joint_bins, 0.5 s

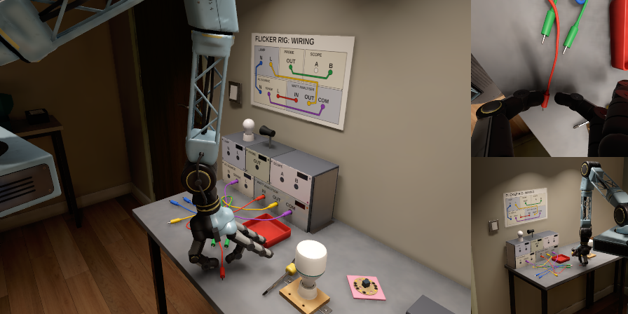R joints 30 57 6 130 22 -18 -13, 492 -211 21, 14 -11 -98, 79 -59 17, 17, tips 0 -21 158, 30 123 159, 0 19 160, -30 123 159. Torso joints 679. Base. Camera -19 -688 620, 71 59 -38, 64 -77 -1

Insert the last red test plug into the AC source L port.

129 134 129 125 126 125 129 11 128 132 128 128 128 128 128 124 128 128 128 128 128 128 128 128
